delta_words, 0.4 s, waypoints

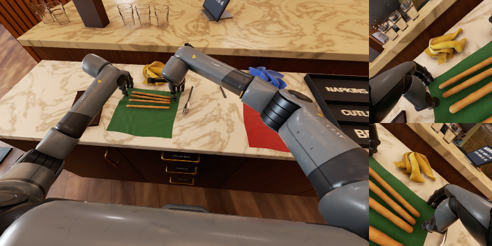R -44 510 518, 0 100 -3, 7 3 100, 43, tips 16 17 124, 26 76 125, 6 76 125, -15 77 121. L -280 510 546, -1 100 -2, -8 -2 -100, 41, tips 17 -18 124, 26 -76 125, 6 -76 125, -15 -77 121. Base. Head 5 56. Camera 529, 0 83 56, 100 0 0

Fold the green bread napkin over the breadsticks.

R down 2 near 1 close 2t500504500i499497500m500497500r500497500 L down 3 close 1t500498500i500502500m500502500r500503500 B500500500
